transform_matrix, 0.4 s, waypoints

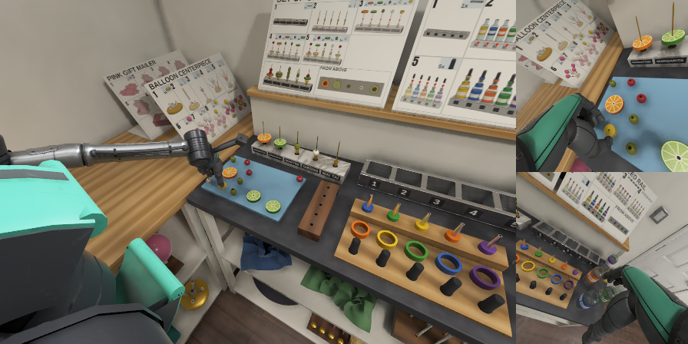R 441 -176 282, 0 0 -100, 100 0 0, 96, tips 15 -12 123, 21 106 124, 4 106 125, -13 107 122, -28 104 102. L 411 512 51, 6 -4 -100, -53 -85 0, 17, tips 15 -24 124, 15 -69 125, 7 -44 74, -10 -40 66, -21 -39 59. Base. Head 41 35. Camera 125 58 515, 53 53 -66, 65 -76 -9
right matrix: 0.001 1.000 -0.001 0.441 1.000 -0.001 0.000 -0.176 0.000 -0.001 -1.000 0.282; gripper: 0.096; thumb: 0.015 -0.012 0.123; index: 0.021 0.106 0.124; middle: 0.004 0.106 0.125; ring: -0.013 0.107 0.122; little: -0.028 0.104 0.102
left matrix: 0.843 -0.534 0.064 0.411 -0.532 -0.846 -0.040 0.512 0.075 0.000 -0.997 0.051; gripper: 0.017; thumb: 0.015 -0.024 0.124; index: 0.015 -0.069 0.125; middle: 0.007 -0.044 0.074; ring: -0.010 -0.040 0.066; little: -0.021 -0.039 0.059
base: 0.000 0.000 0.000
head: 0.713 0.617

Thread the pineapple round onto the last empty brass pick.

right matrix: 0.001 1.000 -0.001 0.441 1.000 -0.001 0.000 -0.177 0.000 -0.001 -1.000 0.281
left matrix: 0.843 -0.533 0.064 0.412 -0.532 -0.846 -0.039 0.513 0.075 -0.001 -0.997 0.028; gripper: 0.012; thumb: 0.015 -0.029 0.124; index: 0.015 -0.065 0.125; middle: 0.007 -0.044 0.073; ring: -0.010 -0.041 0.065
